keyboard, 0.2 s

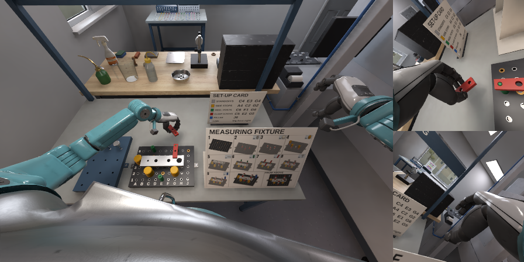R 378 276 322, 14 83 54, 20 -56 80, 65, tips 15 6 125, 24 87 125, 7 87 126. L -125 557 423, 0 100 1, -77 0 -64, 18, tips 15 -31 124, 24 -64 125, 6 -64 125. Base. Head 14 53. Camera 660, 0 80 60, 100 0 0

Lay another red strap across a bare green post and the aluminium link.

L> a8 r3 s42 e8 x15
